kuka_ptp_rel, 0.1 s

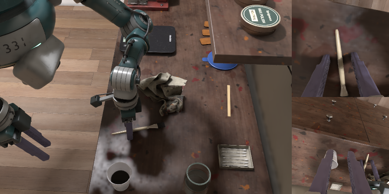R joints 86 51 -91 136 74 -70 33, 283 -78 165, 21 31 -93, -82 57 0, 26. L joints 33 39 -55 109 49 -96 114, 287 167 12, 0 0 -100, -87 50 0, 40. Torso joints 674. Camera 724 -142 790, -49 43 -76, 67 75 -1

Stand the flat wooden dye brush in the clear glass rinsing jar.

L: GRIP(33.6)
